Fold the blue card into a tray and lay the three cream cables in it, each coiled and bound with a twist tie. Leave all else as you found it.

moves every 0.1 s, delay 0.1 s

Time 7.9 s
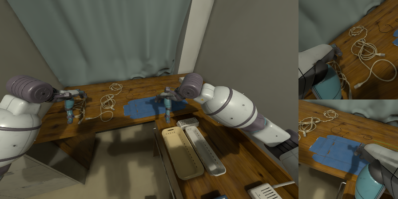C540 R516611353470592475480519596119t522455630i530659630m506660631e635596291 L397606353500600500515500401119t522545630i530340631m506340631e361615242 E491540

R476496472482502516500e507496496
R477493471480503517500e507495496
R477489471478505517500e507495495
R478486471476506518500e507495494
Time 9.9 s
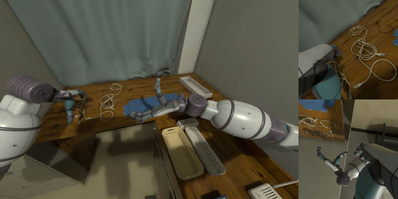C540 R492571345422444527437570465119t522455630i530659630m506660631e649582281 L397606353500600500515500401119t522545630i530340631m506340631e361615242 E491540

R513502530468515507500e505489498
R513503527470514506500e505488500
R513503524472514504500e503488501
R513506521473513503500e504488501
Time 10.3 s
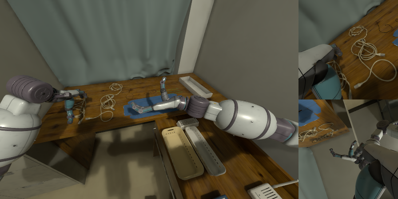C540 R498572360438459566422542453119t522455630i530659630m506660631e652578281 L397605353499600500515500401119t522545630i530340631m506340631e361615242 E491540

R512506517475513502500e504487501
R512510512476512500500e503487502
R511512508477510499500e503486502
R511515503477509499500e503487501
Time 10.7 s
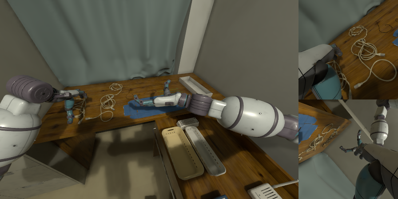C540 R503576367451482586413524456119t522455630i530659630m506660631e653573281 L397606353500600500515500401119t522545630i530340631m506340631e361615242 E491540

R512516500477509498500e503488500
R511518495477508497500e503489500
R510518492479507496500e503489501
R509518489480506496500e503489501
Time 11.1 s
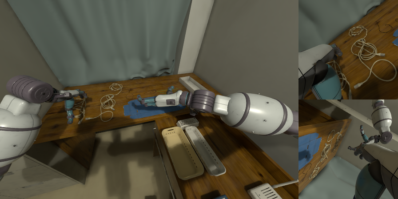C540 R509584369464513592408511462119t522455630i530659630m506660631e655569281 L397606353500600500515500401119t522545630i530340631m506340631e361615242 E491540

R509517487480505496500e502490501
R509515485481504496500
R508516483482503496500
R508514482484503496500
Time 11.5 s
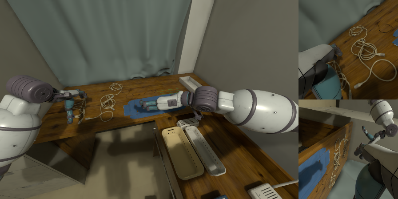C540 R513592363472541587406506467119t522455630i530659630m506660631e656564281 L397606353500600500515500401119t522545630i530340631m506340631e361615242 E491540

R507512482485502496500
R507510482486502496500
R506509483488501496500
R505508484489501496500
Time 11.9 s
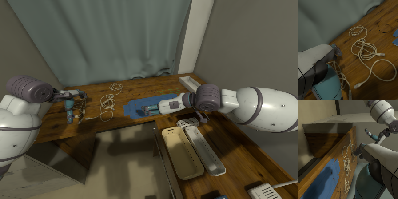C540 R517599355478560577405504470119t522455630i530659630m506660631e656561280 L397606353500600500515500401119t522545630i530340631m506340631e361615242 E491540

R505506486490501497500
R504505488492501497500
R504504490494500498500
R502503493495500499500
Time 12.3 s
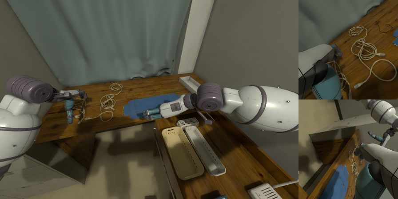C540 R519603348483573566404504471119t522455630i530659630m506660631e657560280 L397606353500600500515500401119t522545630i530340631m506340631e361615242 E491540

R502502495496500499500
hold
hold
hold
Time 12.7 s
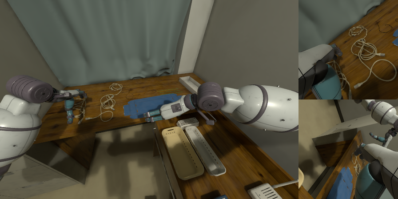C540 R520604345484577562405504470119t522455630i530659630m506660631e657560280 L397606353500600500515500401119t522545630i530340631m506340631e361615242 E491540

R500500500 L501500501
L504502503500502500500
L509504507499504499500
L514507512498507498500
L520509518497509497500
